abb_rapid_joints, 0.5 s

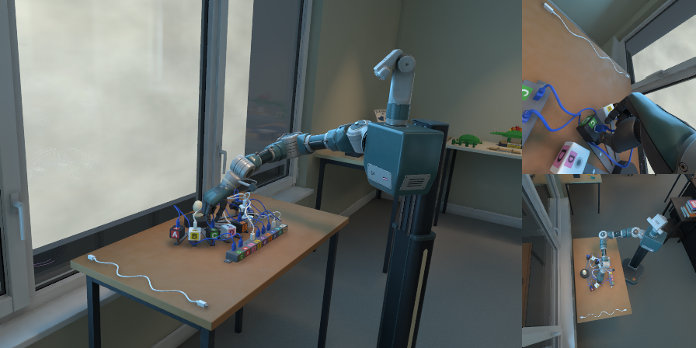R joints 55 61 -68 99 47 -53 24, 592 -283 101, 6 -21 -98, 95 30 0, 7, tips 15 30 125, 16 61 125, 7 43 73, -10 41 65, -21 39 59. Torso joints 732. Base. Camera 1033 1229 714, -37 -89 -26, -93 36 7
MoveAbsJ [55.5,61.1,-67.8,98.8,47.0,-53.5,23.6], vmax, fine, tool0;
g_MoveTo 6.7;
Set_thumb [14.8,30.5,124.6];
Set_index [15.8,61.3,125.5];
Set_middle [6.7,43.1,73.4];
Set_ring [-9.6,40.9,64.8];
Set_little [-21.1,39.3,58.6];
Set_torso [732.0];
Set_base [0.0,0.0,0.0];

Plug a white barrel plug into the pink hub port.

MoveAbsJ [57.6,62.1,-66.3,101.6,49.7,-57.1,23.3], vmax, fine, tool0;
g_MoveTo 16.6;
Set_thumb [15.0,25.0,124.6];
Set_index [14.5,69.8,125.1];
Set_middle [6.6,43.1,73.8];
Set_ring [-9.6,41.1,65.2];
Set_little [-20.9,39.4,59.0];
